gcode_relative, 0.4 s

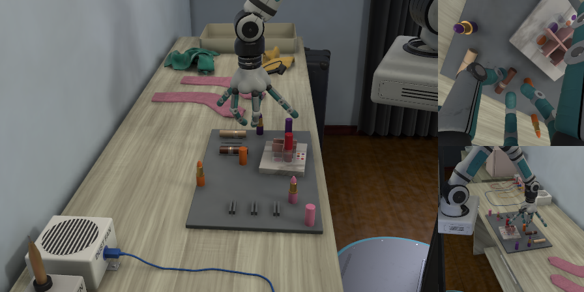R 463 228 894, -2 -2 -100, -3 100 -2, 30, tips 0 -23 147, 110 -35 132, 14 19 147, -13 18 146, -112 -37 129. Camera 0 1263 1435, 42 -77 -48, -89 -46 -3

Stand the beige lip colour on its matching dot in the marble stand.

G91 G1 X79.1 Y-26.7 Z-25.7 A0.5 B-0.3 C0.9 S29.7
M100 (index) 0.8 -0.2 -1.2
